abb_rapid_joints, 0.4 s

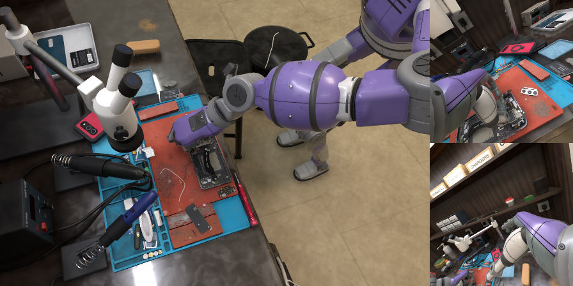R joints 83 52 -10 120 -105 68 -106, 546 -156 328, 21 85 -47, 98 -17 13, 96, tips 15 -12 123, 21 106 124, 4 106 125, -13 107 122. L joints -39 129 54 101 61 -37 68, 610 209 19, 0 -12 -99, -100 4 -1, 8, tips 18 -30 107, 18 -62 108, 6 -45 63, -10 -43 56. Torso joints 280. Camera 692 598 676, -18 -48 -86, -95 32 1
T_ROB_R: MoveAbsJ [83.3,51.7,-10.2,120.0,-105.2,67.5,-106.2], vmax, fine, tool0;
T_ROB_R: g_MoveTo 96.0;
T_ROB_R: Set_thumb [14.9,-12.0,123.1];
T_ROB_R: Set_index [21.1,105.6,124.2];
T_ROB_R: Set_middle [3.9,106.3,125.3];
T_ROB_R: Set_ring [-12.5,106.7,121.6];
T_ROB_L: MoveAbsJ [-38.9,128.9,54.1,101.2,61.0,-37.5,68.4], vmax, fine, tool0;
T_ROB_L: g_MoveTo 8.3;
T_ROB_L: Set_thumb [18.1,-30.0,107.1];
T_ROB_L: Set_index [17.8,-61.8,108.0];
T_ROB_L: Set_middle [6.2,-44.9,63.0];
T_ROB_L: Set_ring [-10.1,-42.7,55.6];
Set_torso [280.1];

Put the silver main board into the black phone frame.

T_ROB_L: MoveAbsJ [-39.3,126.8,53.5,102.2,59.5,-35.7,68.2], vmax, fine, tool0;
T_ROB_L: g_MoveTo 0.0;
T_ROB_L: Set_thumb [18.1,-38.1,102.9];
T_ROB_L: Set_index [19.4,-53.0,103.8];
T_ROB_L: Set_middle [6.2,-45.2,63.6];
T_ROB_L: Set_ring [-10.2,-42.8,55.6];
